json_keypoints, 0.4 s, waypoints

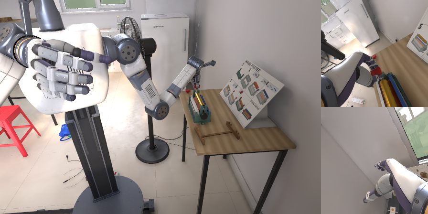R 473 84 581, 42 88 -22, 91 -38 19, 96, tips 15 -12 123, 21 106 124, 4 106 125, -13 107 122, -28 104 102. L -120 700 153, 1 18 -98, 94 -34 -5, 18, tips 15 -31 124, 24 -63 125, 7 -63 125, -10 -42 56, -22 -42 51. Camera 798 62 685, -78 32 -53, 40 92 -3
{"right": {"points": [423.2, -22.1, 606.9, 420.7, 106.0, 570.1, 525.7, 61.7, 591.7], "thumb": [14.9, -12.0, 123.1], "index": [21.1, 105.6, 124.2], "middle": [3.9, 106.3, 125.3], "ring": [-12.5, 106.7, 121.6], "little": [-28.1, 104.4, 102.2]}, "left": {"points": [-121.4, 678.3, 271.0, -102.6, 693.7, 152.0, -138.0, 706.3, 154.0], "thumb": [15.2, -30.7, 123.7], "index": [24.1, -63.3, 125.1], "middle": [7.0, -63.3, 124.8], "ring": [-10.4, -42.1, 56.1], "little": [-22.0, -41.9, 50.9]}}

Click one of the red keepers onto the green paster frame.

{"right": {"points": [423.3, -22.4, 606.8, 420.7, 105.7, 570.1, 525.8, 61.5, 591.6]}, "left": {"points": [-121.2, 678.7, 267.1, -109.3, 696.2, 148.4, -130.8, 703.9, 149.6], "thumb": [20.0, -67.3, 106.0], "index": [20.8, -43.6, 117.2], "middle": [5.3, -44.3, 115.7], "ring": [-10.6, -42.3, 56.0], "little": [-21.6, -41.9, 50.8]}}
